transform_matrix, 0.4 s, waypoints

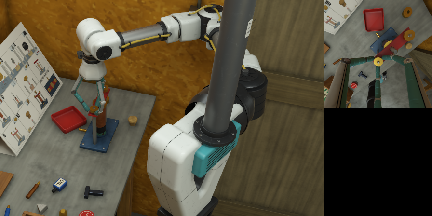R 530 -184 1001, 0 0 -100, -70 -72 0, 28, tips 0 -19 199, 19 10 199, -17 9 200. Base. Camera -365 636 2078, 45 -60 -66, -76 -65 8
matrix: 0.718 -0.696 -0.001 0.530 -0.696 -0.718 0.000 -0.184 -0.001 0.001 -1.000 1.001; gripper: 0.028; thumb: 0.000 -0.019 0.199; index: 0.019 0.010 0.199; middle: -0.017 0.009 0.200
base: 0.000 0.000 0.000

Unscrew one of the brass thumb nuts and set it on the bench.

matrix: 0.043 -0.999 -0.002 0.530 -0.999 -0.043 0.002 -0.184 -0.002 0.001 -1.000 1.008; gripper: 0.033; thumb: 0.000 -0.021 0.198; index: 0.021 0.011 0.199; middle: -0.020 0.011 0.199
